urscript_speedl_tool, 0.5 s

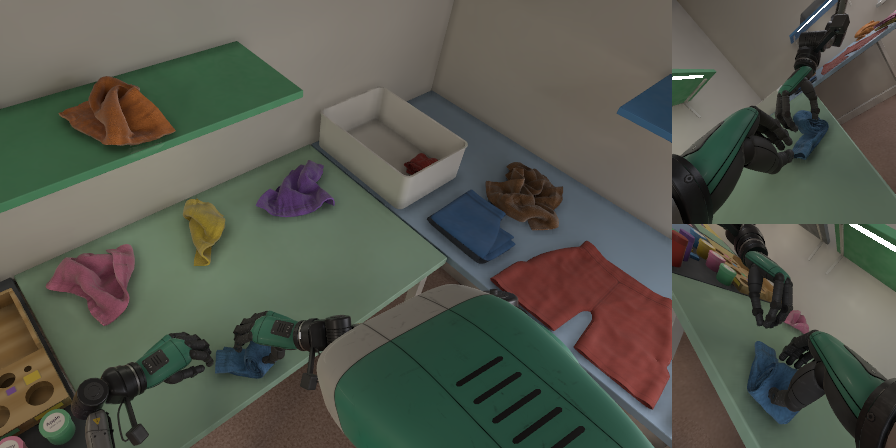R -91 971 535, -39 92 10, -88 -40 25, 46, tips 15 14 124, 21 75 125, 4 76 125, -12 76 122, -28 78 109. L -185 950 490, 42 82 38, -60 57 -56, 5, tips 15 -37 124, 21 -57 125, 4 -57 126, -13 -57 122, -28 -60 109. Base. Camera 1015, 6 72 69, 100 -9 0

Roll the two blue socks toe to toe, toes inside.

speedl(in_tool([0.000, 0.006, -0.005, -0.18, 0.00, 0.00]), a=5) # right
rq_move(114) # right
set_thumb([0.000, -0.003, 0.002]) # right
set_index([0.000, 0.004, 0.000]) # right
set_middle([0.000, 0.004, 0.000]) # right
set_ring([0.000, 0.004, 0.000]) # right
set_little([0.000, 0.004, 0.000]) # right
speedl(in_tool([0.000, 0.000, -0.001, 0.00, 0.00, 0.00]), a=5) # left
rq_move(243) # left
set_thumb([0.000, 0.000, 0.000]) # left
set_index([0.000, 0.000, 0.000]) # left
set_middle([0.000, 0.000, 0.000]) # left
set_ring([0.000, 0.000, 0.000]) # left
set_little([0.000, 0.000, 0.000]) # left
set_base([0.000, 0.000, 0.000])
